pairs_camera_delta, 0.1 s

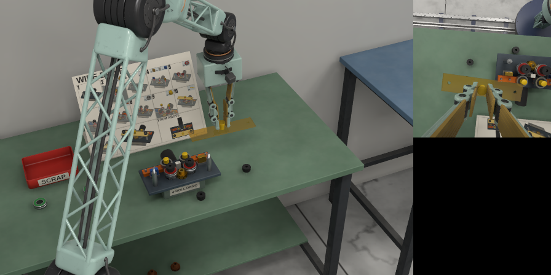R 48 -56 1887, 5 78 63, -95 23 -21, 22. Base. Camera 1298, -4 -79 -61

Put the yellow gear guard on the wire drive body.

position x=-36 y=+19 z=-33 rotation rx=-1.3 ry=-1.3 rz=+0.2 grip=-22 | base forward=+0 left=+0 turn_left=+0.0
